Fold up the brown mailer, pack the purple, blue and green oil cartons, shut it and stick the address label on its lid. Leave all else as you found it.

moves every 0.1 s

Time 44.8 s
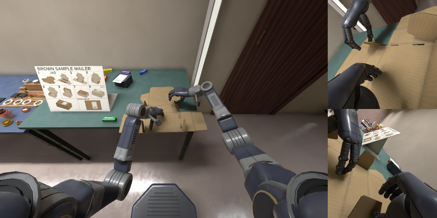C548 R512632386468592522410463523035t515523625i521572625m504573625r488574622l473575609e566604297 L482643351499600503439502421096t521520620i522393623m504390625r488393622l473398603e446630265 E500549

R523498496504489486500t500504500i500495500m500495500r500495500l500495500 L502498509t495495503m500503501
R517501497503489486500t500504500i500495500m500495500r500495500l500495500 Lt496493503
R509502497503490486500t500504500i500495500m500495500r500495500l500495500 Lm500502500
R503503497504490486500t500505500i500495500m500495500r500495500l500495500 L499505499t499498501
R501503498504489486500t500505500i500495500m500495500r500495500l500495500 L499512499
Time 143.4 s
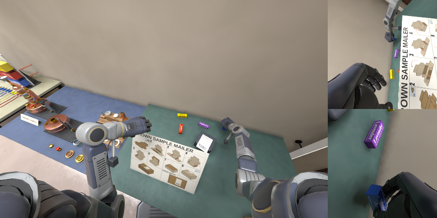C548 R620683367562572532445510583022t515527625i521564626m504563626r487557622l473559609e573624262 L465619318500591542405513471034t515478625i521428626m504429625r488428622l472426609e442633245 E500549

R499449499500499501500t502512497i499493497
R486454493499497502500t502513497m500496498
R473462486498494503500i500492498
R463470481498493504500e489509481
R458475478499492505500
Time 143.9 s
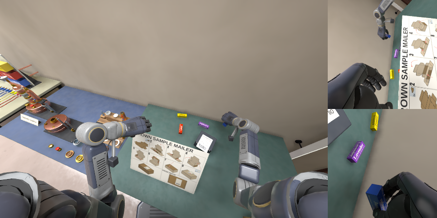C548 R608662361555576536438508578021t515527625i521564626m504562625r487557622l473559609e570628255 L465618318500591542405513471034t515478625i521428625m504429625r488428622l472426609e442633245 E500549

R455477477499492505500
R455477477498491505500
R456478477498491505500
R456478478498491506500
R456478478498491506500
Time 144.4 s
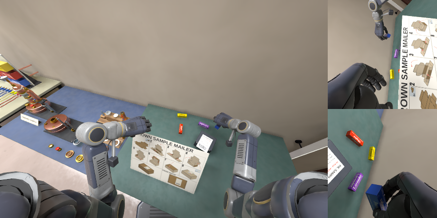C548 R584650349541581541426504567021t515527625i521564626m504562625r487557622l473559609e560632247 L465618318500591542405513471034t515478625i521428625m504429625r488428622l472426609e442633245 E500549

R456478477498491505500
R455478477498492505500
R455478478498492505500
R456478478498491505500
R456478478498491506500
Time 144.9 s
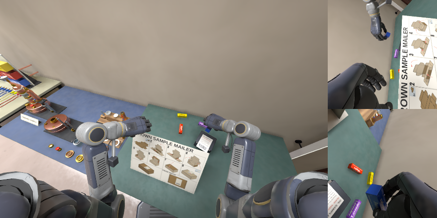C548 R561638338528586543417499555021t515527625i521564626m504562625r487557622l473559609e552633242 L465618318500591542405513471034t515478625i521428625m504429625r488428622l472426609e443633245 E500549

R455479478498491506500
R456478478498491505500
R456478477498491505500
R457478477499491506500
R457478478498492506500
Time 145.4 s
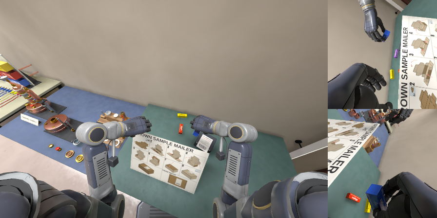C548 R537627326512589544409492541021t515527625i521564626m504562625r487557622l473559609e548633241 L465618318500591542405513471034t515478625i521428625m504429625r488428622l472426609e443633245 E500549

R457478478498492505500
R458478478498491505500
R463481480499492505500t500511497
R479489488
hold
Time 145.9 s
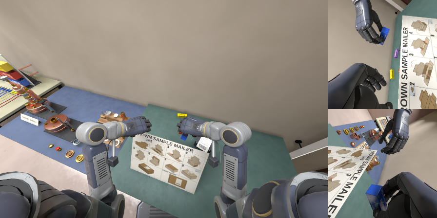C548 R519618318501590543406487531021t515527624i521564626m504562625r487557622l473559609e551633243 L465618318500591542405513471034t515478625i521428625m504429625r488428622l472426609e443633245 E500549

Rt501509498i500494498m501497499
hold
hold
Ri499494498
R500500499
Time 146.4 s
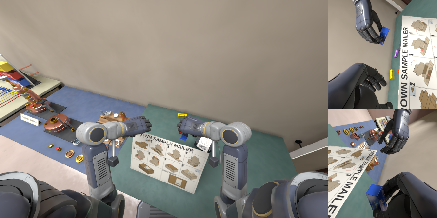C548 R519618318501590543406486531022t515527624i521564625m504563625r487557622l473559609e551633243 L465618318500591542405513471034t515478625i521428626m504429625r488428622l472426609e443633245 E500549

hold
R501500499
hold
hold
hold
B500499498
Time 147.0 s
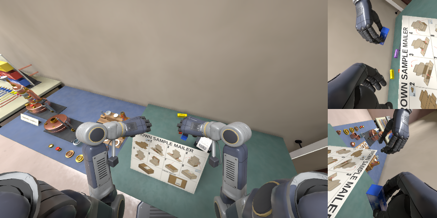C548 R520619318501590543406486531022t515527624i521564625m504563625r487557622l473559609e551633243 L465618318500591542405513471034t515478625i521428625m504429625r488428622l472426609e443633245 E500549

B500498492
B500496484
B501494476
B501492468
B500491461
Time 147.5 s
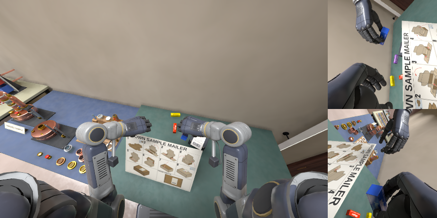C548 R520619318501590543406486531022t515527624i521564625m504563625r487557622l473559609e551633244 L465619318500591542405514471034t515478625i521428626m504429625r488428622l472426609e442633244 E500549

B500489455
B501488449
B501486443
B500485437
B500483433
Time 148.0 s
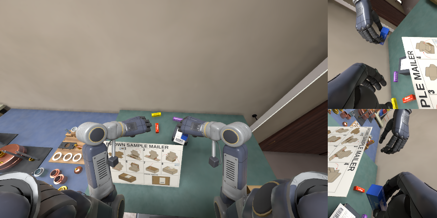C548 R520619318501590543406486531022t515527624i521564625m504563625r487557622l473559609e550633244 L465619318500591542405513471034t515478625i521428626m504429625r488428622l472426609e441633244 E500549

B500482429
B500481425
Rt502509498 B500481421
B501481419
B501480418
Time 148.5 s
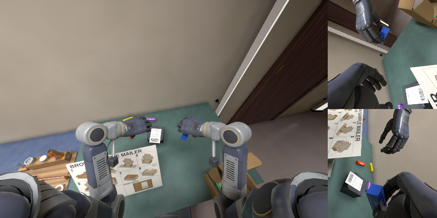C548 R520619318501590543406486531022t516527625i521564625m504562625r487557622l473559609e549633245 L465618318500591542405513471034t515478625i521428625m504429625r488428622l472426609e441633244 E500549

B500480417
B500479416
B500480417
R500499498 B500480419
B500481421
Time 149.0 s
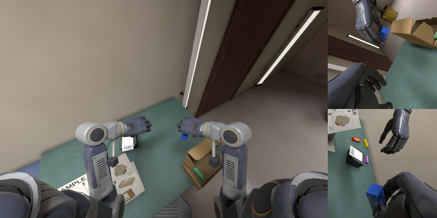C548 R519619318501590543406486531022t516527625i521564625m504562625r487557622l473559609e549633245 L465618318500591542405513471034t515478625i521428626m504429625r488428622l472426609e441633243 E500549

B500481423
B500482426
B500483430
B501484435
B501485440
